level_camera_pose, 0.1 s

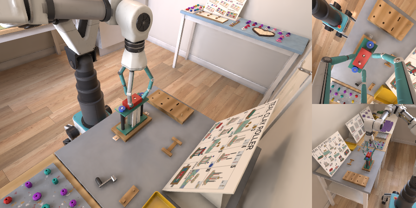R -40 462 508, 0 100 0, 78 0 -63, 61, tips 0 -37 199, 32 18 200, -32 18 200. Base. Camera 637, 7 69 72, 100 -10 0
R490616377500600500578500437061t500500500i500500500m500500500 B500500500

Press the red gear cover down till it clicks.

R490619377500600500577500437061i500501500
